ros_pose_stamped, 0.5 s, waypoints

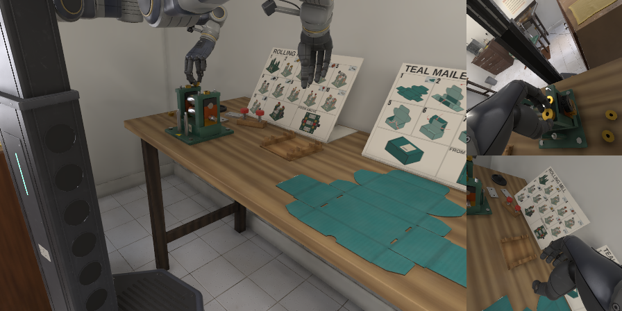R 375 -373 247, 0 0 -100, 94 35 0, 44, tips 15 17 124, 22 76 126, 4 76 126, -13 76 121, -27 78 109. L 471 89 179, 0 0 -100, 100 6 0, 18, tips 14 -30 124, 24 -63 125, 6 -62 125, -10 -43 56, -22 -42 51. Base. Camera -405 -717 411, 74 54 -41, 59 -81 0
right_pose: {position: {x: 0.3750, y: -0.3734, z: 0.2470}, orientation: {x: 0.570, y: 0.821, z: 0.000, w: 0.001}}
right_gripper: {position: 0.0436}
right_thumb: {thumb_x: 0.0150, thumb_y: 0.0175, thumb_z: 0.1242}
right_index: {index_x: 0.0215, index_y: 0.0760, index_z: 0.1257}
right_middle: {middle_x: 0.0041, middle_y: 0.0761, middle_z: 0.1257}
right_ring: {ring_x: -0.0127, ring_y: 0.0763, ring_z: 0.1212}
right_little: {little_x: -0.0274, little_y: 0.0783, little_z: 0.1090}
left_pose: {position: {x: 0.4706, y: 0.0890, z: 0.1788}, orientation: {x: -0.687, y: -0.726, z: 0.000, w: 0.001}}
left_gripper: {position: 0.0179}
left_thumb: {thumb_x: 0.0144, thumb_y: -0.0297, thumb_z: 0.1245}
left_index: {index_x: 0.0237, index_y: -0.0627, index_z: 0.1254}
left_middle: {middle_x: 0.0058, middle_y: -0.0624, middle_z: 0.1250}
left_ring: {ring_x: -0.0100, ring_y: -0.0428, ring_z: 0.0558}
left_little: {little_x: -0.0219, little_y: -0.0418, little_z: 0.0508}
base: {forward: 0.0000, left: 0.0000, turn_left: 0.000}

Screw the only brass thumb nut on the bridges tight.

right_pose: {position: {x: 0.3750, y: -0.3738, z: 0.2469}, orientation: {x: 0.570, y: 0.821, z: 0.000, w: 0.001}}
right_thumb: {thumb_x: 0.0152, thumb_y: 0.0173, thumb_z: 0.1242}
right_index: {index_x: 0.0215, index_y: 0.0767, index_z: 0.1256}
right_middle: {middle_x: 0.0042, middle_y: 0.0762, middle_z: 0.1257}
right_little: {little_x: -0.0274, little_y: 0.0784, little_z: 0.1090}
left_pose: {position: {x: 0.4701, y: 0.0891, z: 0.1838}, orientation: {x: -0.650, y: -0.760, z: 0.001, w: 0.002}}
left_gripper: {position: 0.0210}
left_thumb: {thumb_x: 0.0144, thumb_y: -0.0273, thumb_z: 0.1246}
left_index: {index_x: 0.0237, index_y: -0.0650, index_z: 0.1256}
left_middle: {middle_x: 0.0058, middle_y: -0.0648, middle_z: 0.1252}
left_ring: {ring_x: -0.0101, ring_y: -0.0431, ring_z: 0.0557}
left_little: {little_x: -0.0216, little_y: -0.0418, little_z: 0.0507}
